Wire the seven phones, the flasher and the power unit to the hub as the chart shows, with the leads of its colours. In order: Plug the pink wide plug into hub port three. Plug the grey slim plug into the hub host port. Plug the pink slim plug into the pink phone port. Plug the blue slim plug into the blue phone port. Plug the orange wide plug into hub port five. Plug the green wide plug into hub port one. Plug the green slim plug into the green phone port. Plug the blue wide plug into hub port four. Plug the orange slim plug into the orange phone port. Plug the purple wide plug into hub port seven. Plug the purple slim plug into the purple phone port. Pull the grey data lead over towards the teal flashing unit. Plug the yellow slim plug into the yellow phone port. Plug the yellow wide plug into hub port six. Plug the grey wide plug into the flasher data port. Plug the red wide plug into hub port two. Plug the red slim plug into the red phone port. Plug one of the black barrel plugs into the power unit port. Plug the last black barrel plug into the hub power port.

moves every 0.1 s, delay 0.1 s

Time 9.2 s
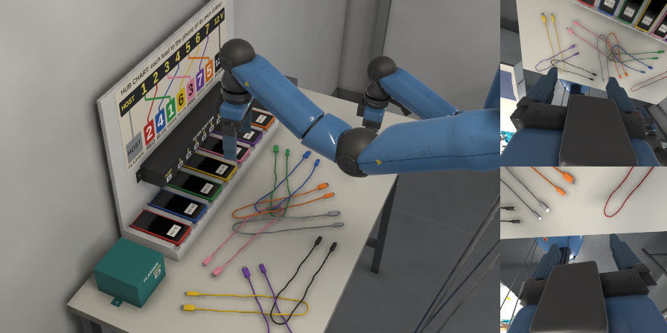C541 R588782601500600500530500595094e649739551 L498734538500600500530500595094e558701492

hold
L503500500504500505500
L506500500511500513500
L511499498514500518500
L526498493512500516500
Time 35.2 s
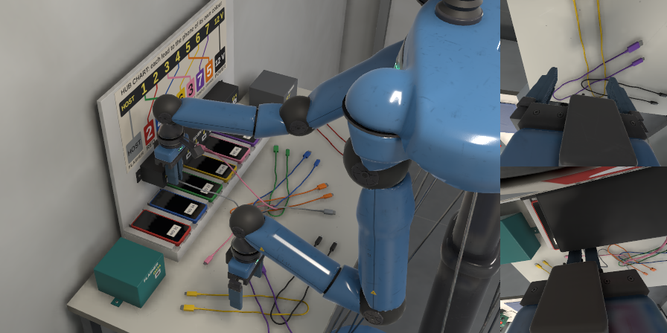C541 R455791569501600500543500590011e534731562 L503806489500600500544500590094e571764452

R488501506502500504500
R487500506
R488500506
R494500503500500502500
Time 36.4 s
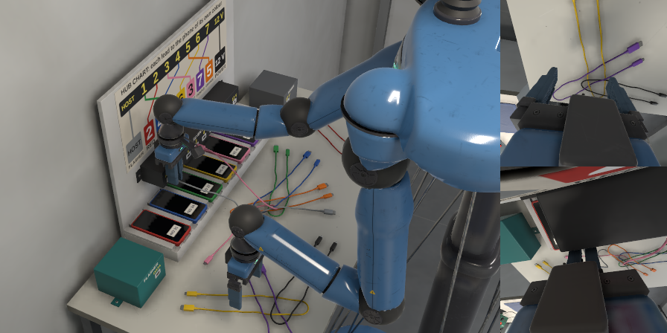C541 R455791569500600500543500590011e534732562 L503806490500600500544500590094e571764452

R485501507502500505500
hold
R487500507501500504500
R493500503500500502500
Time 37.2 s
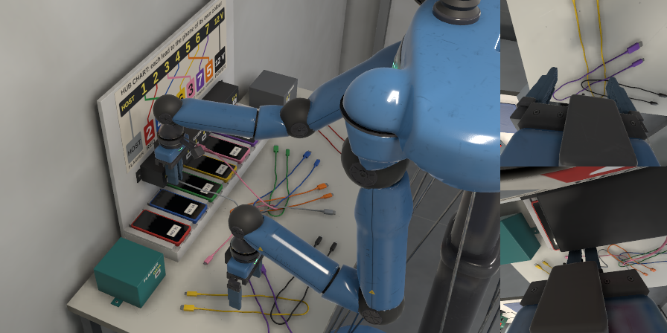C541 R455791569500600500543500590011e535733562 L502806490500600500544500590094e571764452

R500499500500500500500
hold
hold
hold
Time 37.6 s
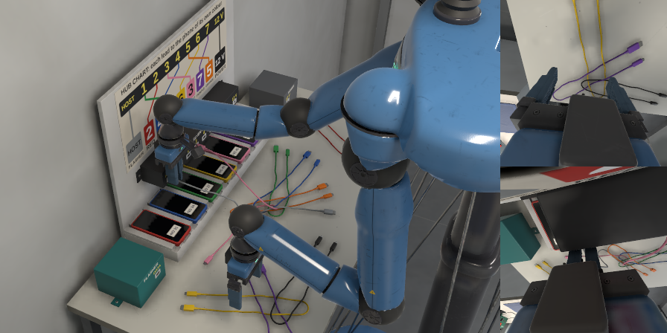C541 R455791569500600500543500590011e535733562 L503806490500600500544500590094e571764452

hold
R501500500500500500512
hold
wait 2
R500499500
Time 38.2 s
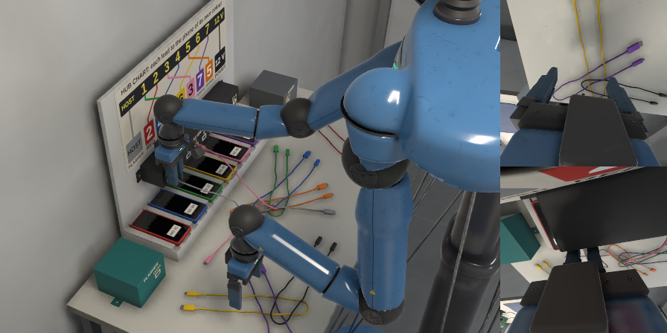C541 R455791569500600500543500590023e535733562 L503806490500600500544500590094e571764452

hold
R500498499
R502495499
R506491496
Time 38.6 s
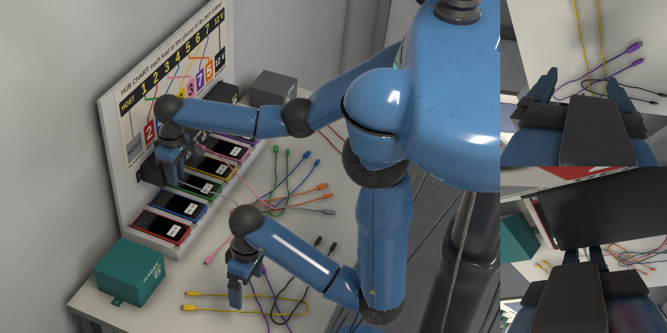C541 R456790569500600500543500590023e535733562 L503806490500600500544500590094e571764452

R512488491500498500500
R520490483500492500500
R526498473500484500500
R529508465500477500503
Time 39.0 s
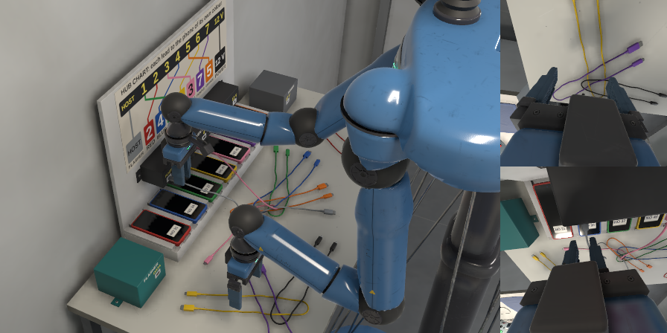C541 R464787561500600500531500595023e543741558 L503806490500600500544500590094e571764452

R529517460500472500500
R528523460500470499500
R527528462500470499500
R526531463499470500500
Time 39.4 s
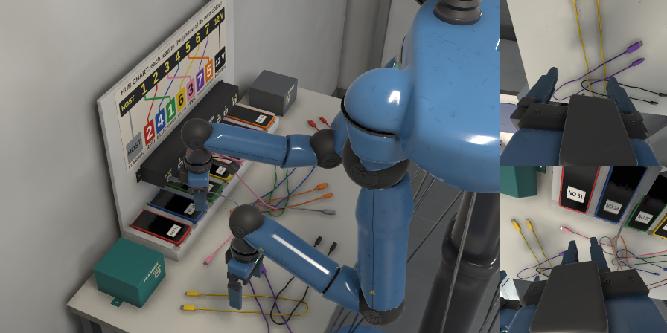C541 R475795546500600501492499600026e552749553 L503806490500600500544500590094e571764452

R526531463499470500500
R523530466500470500500
R516528471500471500500
R502523482500471500500
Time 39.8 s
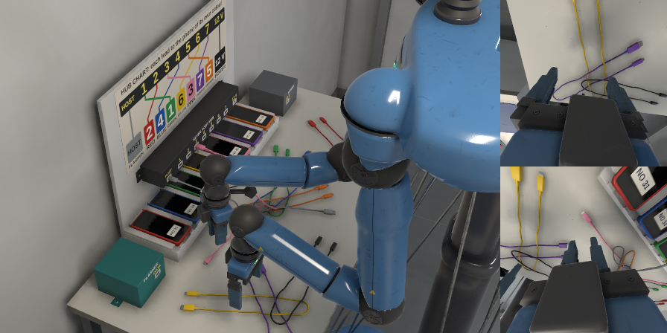C541 R486809530500600500448500585026e563755548 L503806490500600500544500590094e571764452

R485516497500472500500
R476509507499477500500
R478504509499484500500
R486501507500491500500
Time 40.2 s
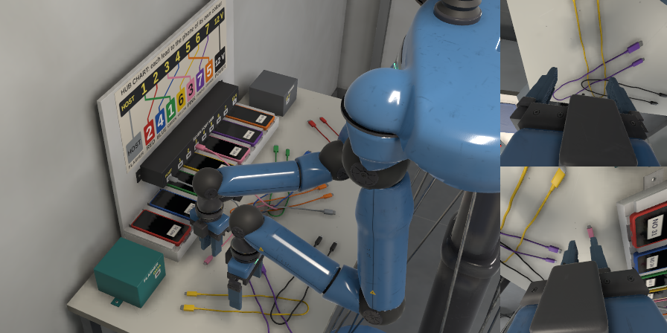C541 R479815529500600500420500559026e558752546 L503806490500600500544500590094e571764452

R495499503
hold
hold
R500500500500500500500
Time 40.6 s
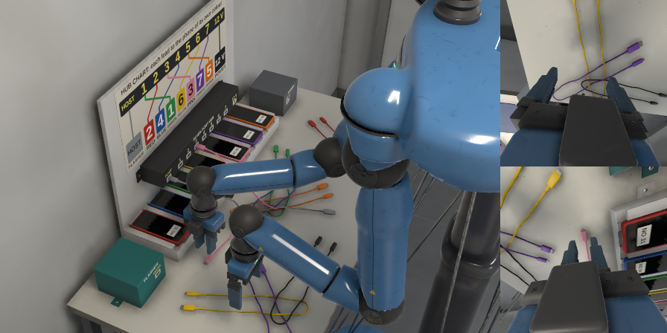C541 R477815530500600500417500555026e555750546 L503806490500600500544500590094e571764452

hold
hold
R501505502
R502511503
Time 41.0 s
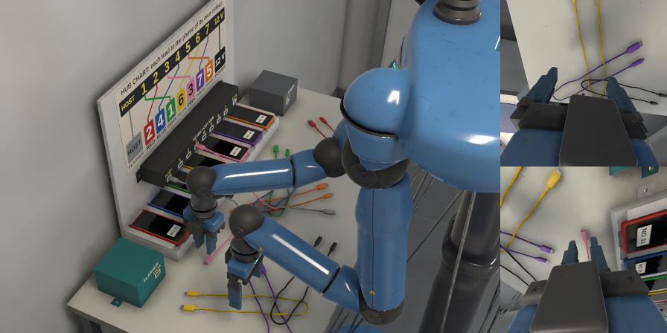C541 R477816531500600500416500555026e555750546 L503806490500600500544500590094e571764452

R504518505
R504523506
R503523505
R501519503
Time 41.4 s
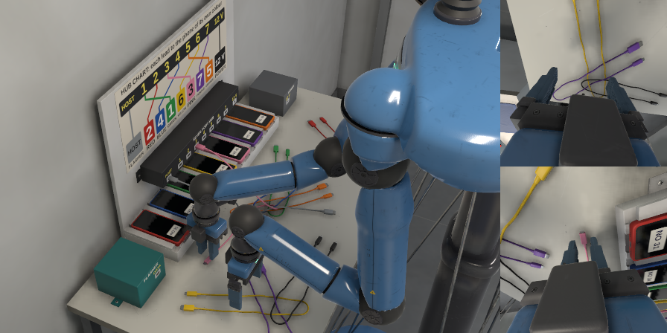C541 R478826533500600500417500555026e555750547 L503806490500600500544500590094e571764452

R500512501
R500506500
R500503499
hold
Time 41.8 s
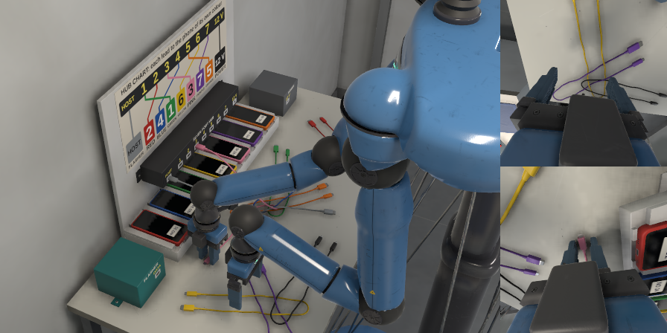C541 R478830533500600500417500555026e554750547 L503806490500600500544500590094e571764452

hold
R501499500500500500474
hold
R500500500
hold
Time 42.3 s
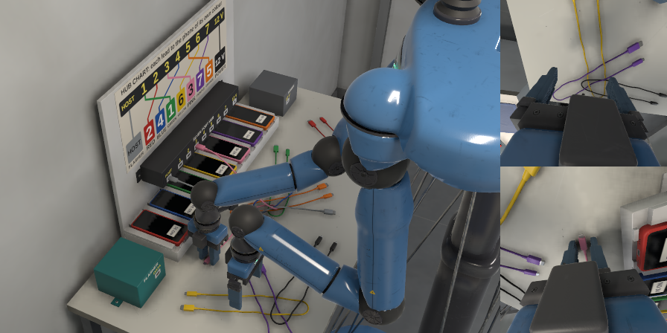C541 R478829533500600500417500555026e554750547 L503806490500600500544500590094e571764452

hold
hold
hold
hold
R500495500
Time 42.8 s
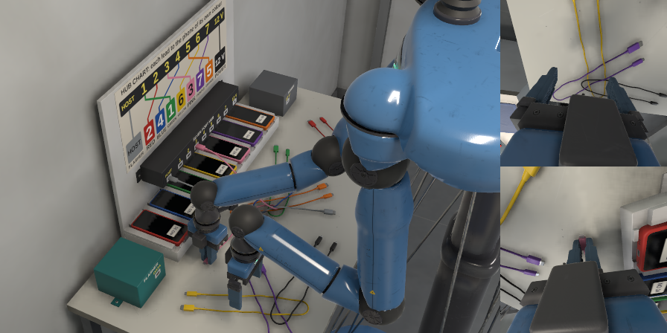C541 R478829533500600500417500555011e554750547 L503806490500600500544500590094e571764452

R501489501
R503482504500502500500
R505476508500504500500
R513474510500509500500
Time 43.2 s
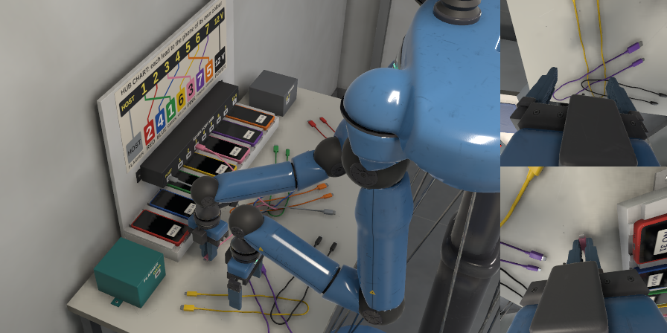C541 R479823534500600500418500557011e558752548 L503806490500600500544500590094e571764452

R522477509500513500500
R531483504500516499500
R535488502500518499500
R532491515500519500500
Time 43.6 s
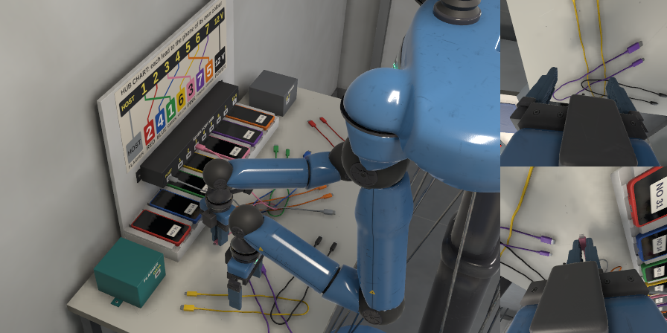C541 R490814537500600500431500573011e571759551 L503806490500600500544500590094e571764452

R525492531500519500500
R518492543500519499500
R515492550500519499500
R514491552501519499500
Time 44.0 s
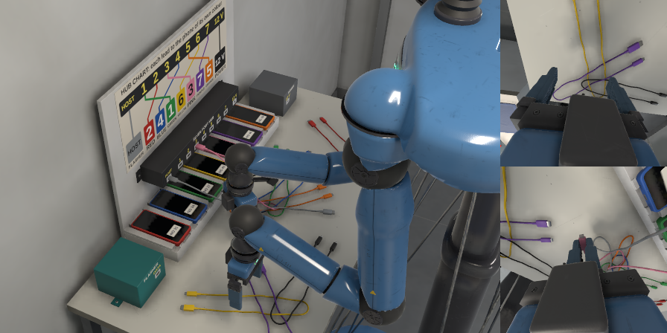C541 R500810552499600499456500590011e580762556 L503806490500600500544500590094e571764452

R514491552501519500500
R514490552501518500500
R514490552501518500500
R513491552501519499500
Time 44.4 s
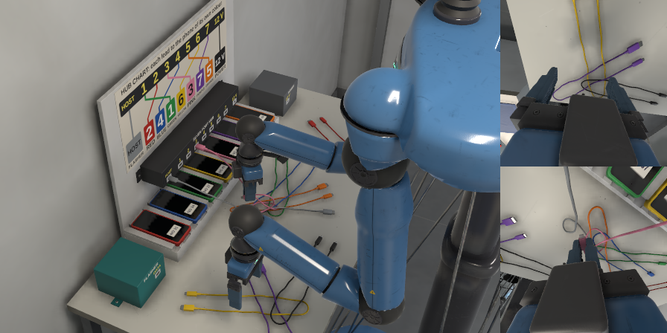C541 R505807573500600500480500598011e583763560 L503806490500600500544500590094e571764452

R513492552500519499500
R513493552500519500500
R513497550501519500500
R512508546501518500500
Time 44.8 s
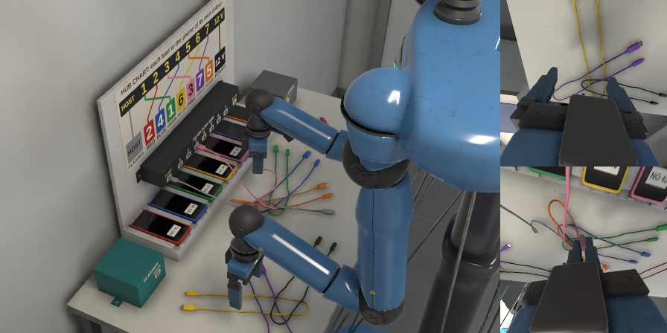C541 R512803599500600499513501599011e583762567 L503806490500600500544500590094e571764452

R510520541501518500500
R505528535501516500500
R500530529501513500500
R492524521501508500500
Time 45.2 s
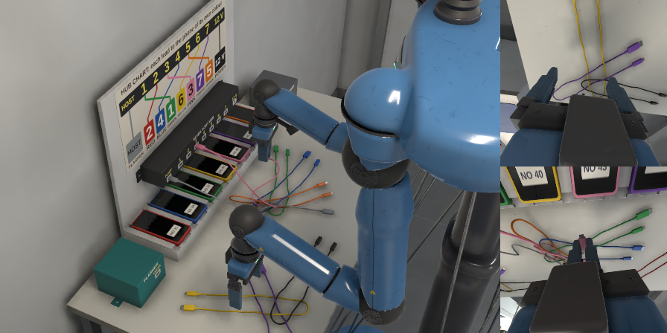C541 R516812616500600500538500592011e581761573 L503806490500600500544500590094e571764452

R486516514500504500500
R486510509
R491505505
R496502501
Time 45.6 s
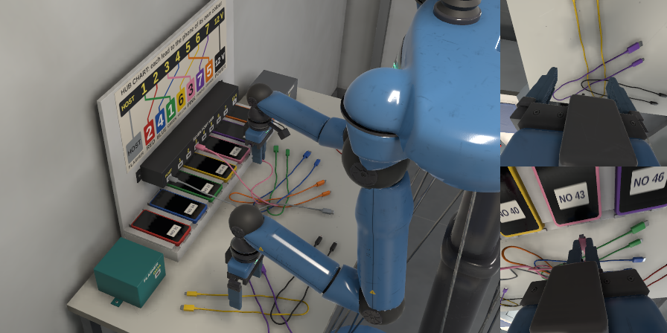C541 R511819622500600500544500590011e576759577 L503806490500600500544500590094e571764452

hold
hold
hold
R496499502
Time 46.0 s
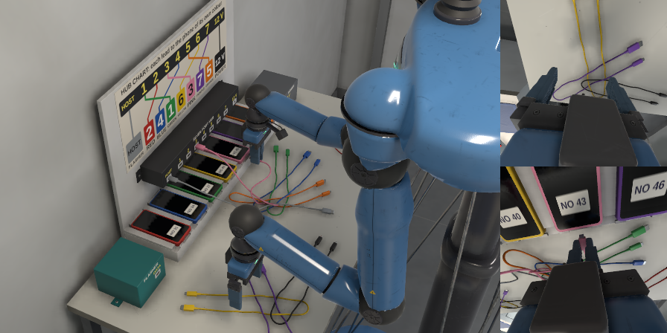C541 R510819623500600500543500590011e576758577 L503806490500600500544500590094e571764452

R493499503
R491499504
R491500504
R492500504
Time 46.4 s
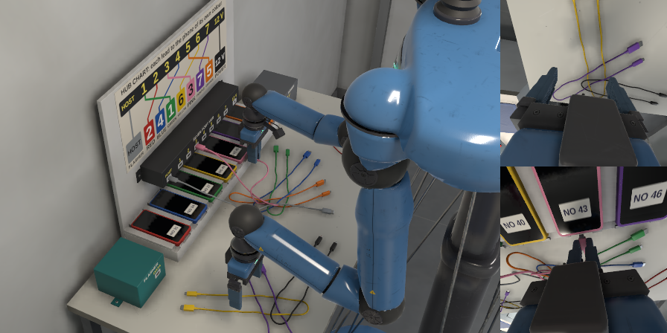C541 R507819624500600500543500590011e572757579 L503806490500600500544500590094e571764452

R492500504501500501500
R492500504
hold
hold
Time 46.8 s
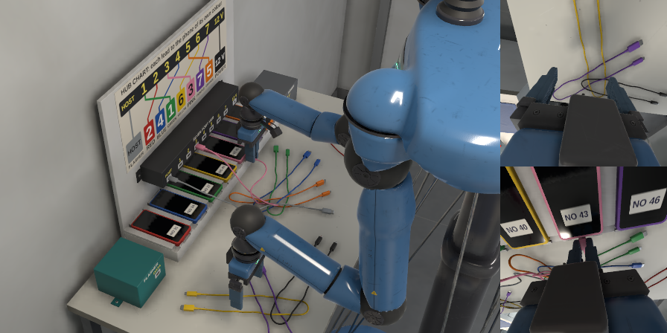C541 R506819624501600499544500590011e571756580 L504806489499600500544500590094e571764452

R492500504501500503500
R490500505502500504500
R488501506502499504500
R488501506502499504500
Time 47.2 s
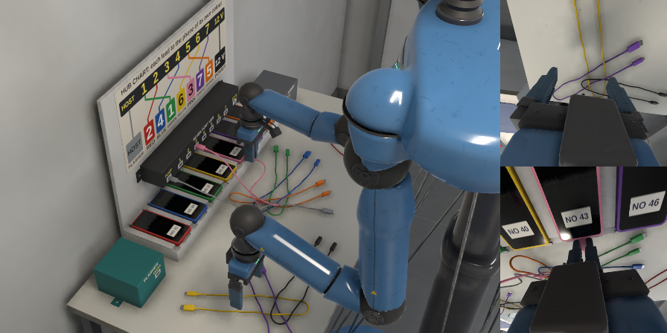C541 R506819625500600500543500590011e571756580 L503806489500600500544500590094e571764452

R487501506502500504500
R489500506
R495500503501500502500
R501500500500500500500
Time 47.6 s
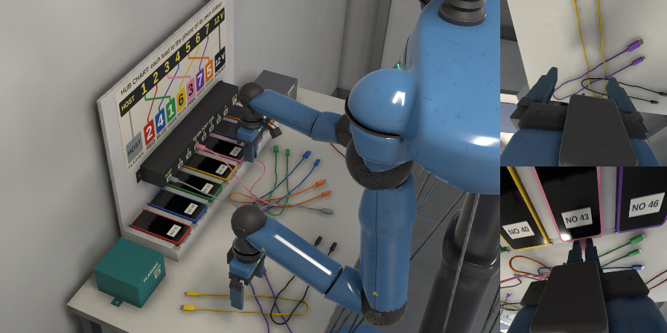C541 R506819625500600500543500590011e571756580 L504806489499600500544500590094e571764452

R502499499
R501500499500500500500
hold
hold
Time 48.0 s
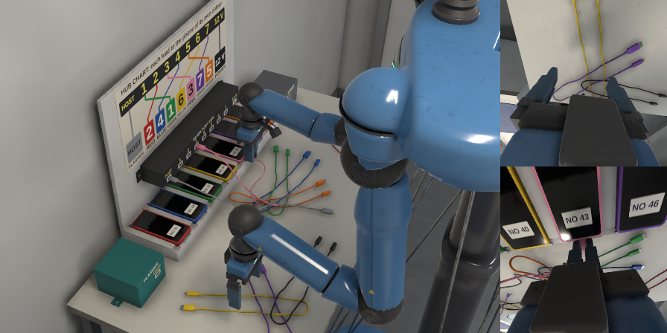C541 R506819625500600500543500590011e572757579 L503806490500600500543500590094e571764452

hold
hold
R501500500
hold
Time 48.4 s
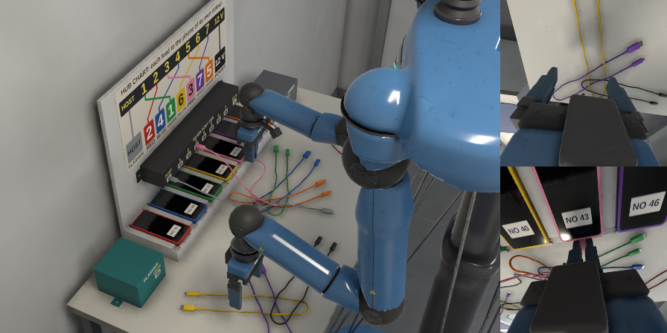C541 R506819624500600500543500590011e572756579 L503806490500600500544500590094e571764452

hold
L501500506500504500497
L502500514500510500490
L503501526500519500500
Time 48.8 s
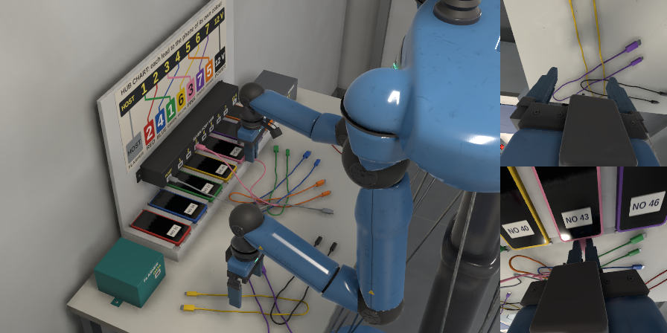C541 R506819624500600500543500590011e572757579 L503806493500600500550500587094e570765452

L504502536500526500481
L505502541500530500500
L505502544500532500492
L506502545501533500500
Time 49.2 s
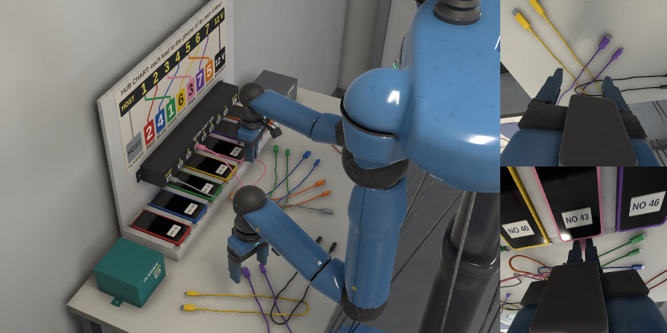C541 R506819624500600500543500590011e572757579 L505807508500600499579501561068e564765454

L506502545501533499491
L505502545500533499500
L505502545500533500491
L506502545501533500500
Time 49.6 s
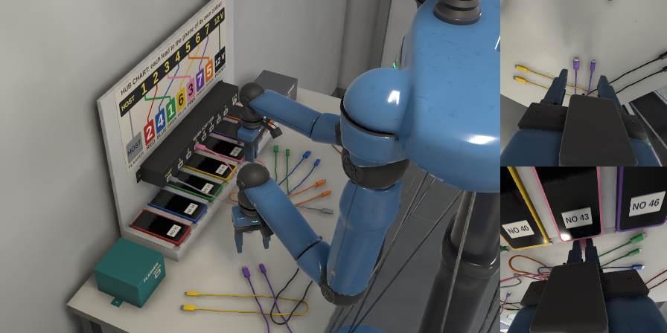C541 R506819624500600500543500590011e572757579 L507809531500600499600500508049e552765467

L506502545501533500492
L505502545501533500500
L505502545501533500491
L505502545500533500500
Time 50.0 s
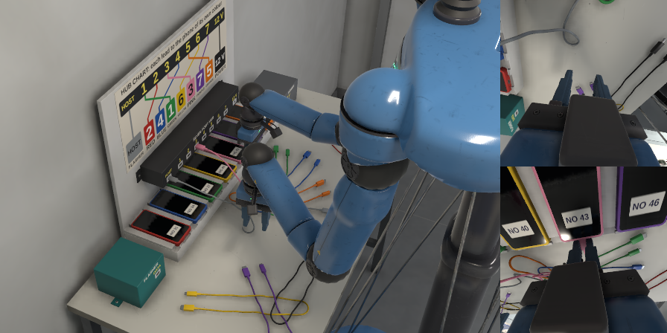C541 R506819624500600500543500590011e572757579 L510810551500600500590500457032e546762481

L505502544500532500493
L505502542501531500500
L505501538501528500497
L504500528501521500500
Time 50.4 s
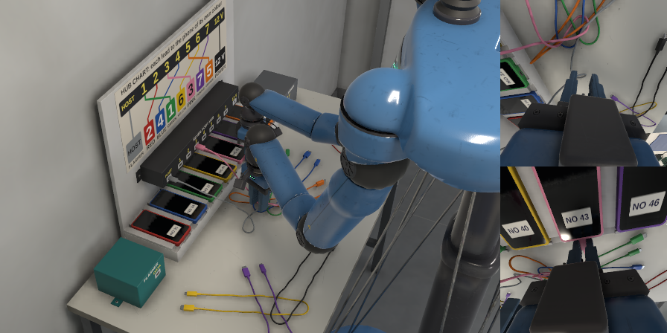C541 R506819624500600500543500590011e572757579 L511811568500600500565500424022e543758493

L503500517501513500500
L501500508500506500500
hold
hold
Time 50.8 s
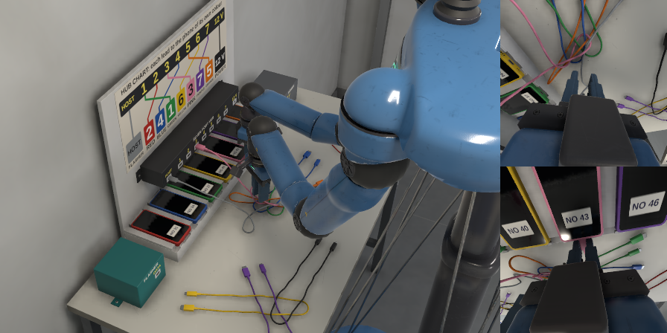C541 R506819624500600500543500590011e572757579 L512811575500600500550500414022e542754501

hold
hold
L499506499
L496513498500499500500
L494521496500498500500
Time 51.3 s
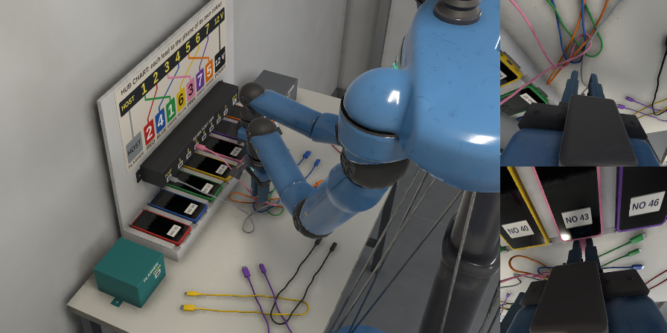C541 R506819624500600500543500590011e572757579 L511814574500600500551500414022e541754500

L493526495500497500500
L494525496
L496521498501499500500
L499514499
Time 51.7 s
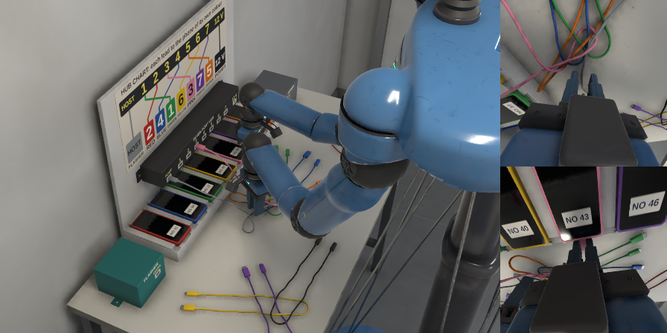C541 R506819624500600500543500590011e572757579 L509825573500600500553500415022e540754500

L500508500
L500503500
hold
L501500500500500500497
L501500500500500500496
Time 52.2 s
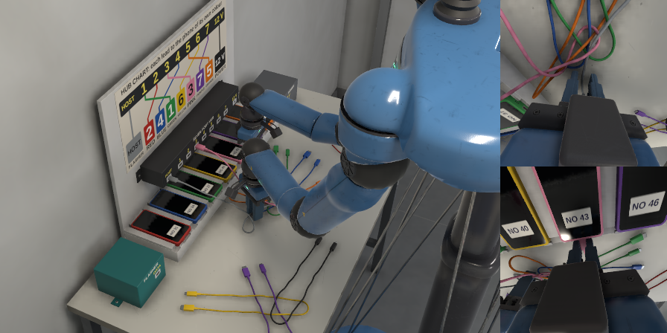C541 R506819624500600500543500590011e572757579 L509827573500600500554500416022e540754500

hold
hold
L500499500500500500497
hold
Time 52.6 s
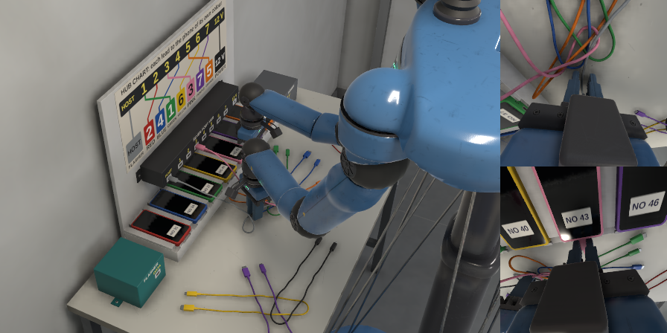C541 R506819624500600500543500590011e572757579 L509827573500600500554500416015e540754500

L500500500500500500497
hold
L500499500500500500497
hold
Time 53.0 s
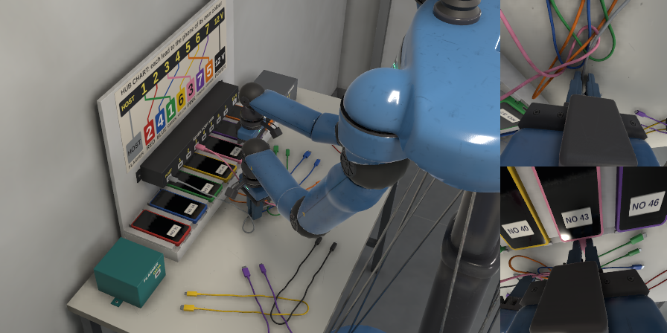C541 R506819624500600500543500590011e572757579 L509827573500600500554500416008e540754500

L501500500500500500497
hold
hold
hold
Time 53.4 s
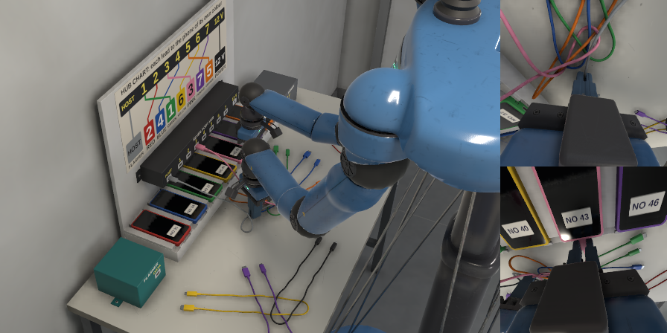C541 R506819624500600500543500590011e572757579 L509827573500600500554500416003e540754500

L501495497500499500500
L502490494500497500500
L504484490500495500500
L505479486500493500500
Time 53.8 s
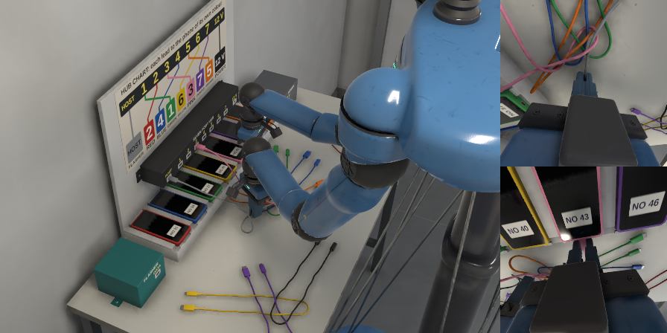C541 R506819624500600500543500590011e572757579 L509824571500600500556500417003e541755499

L504477482500491500500
L501478479500490500500
L496481477499489500500
L492484475499488500500
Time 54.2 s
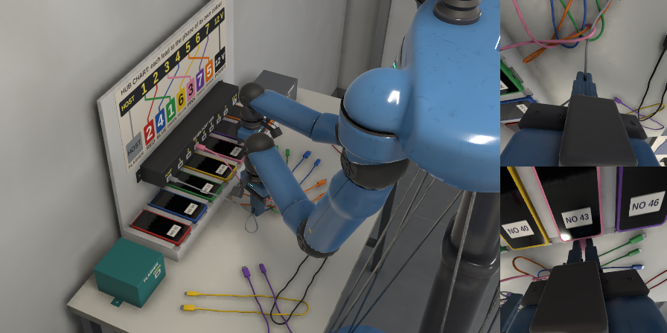C541 R506819624500600500543500590011e572757579 L510814561500600500569500428003e544760489

L491485473500487500500
L491486472500487500500
L490486473499487500500
L490486473499487500500
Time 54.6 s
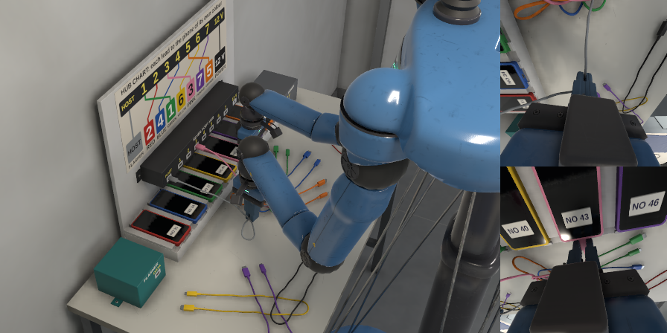C541 R506819624500600500543500590011e572757579 L506807549500600500582500443003e545762481

L489486473500486500500
L488486473500486500500
L487487474499486500500
L486489474500486500500
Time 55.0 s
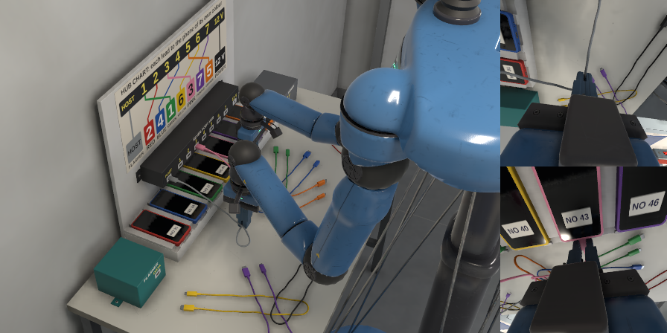C541 R506819624500600500543500590011e572757579 L500801537500600500593500462003e546764475

L483490475503485503500
L482490475505484505500
L482489475506485506500
L482489476506485506500
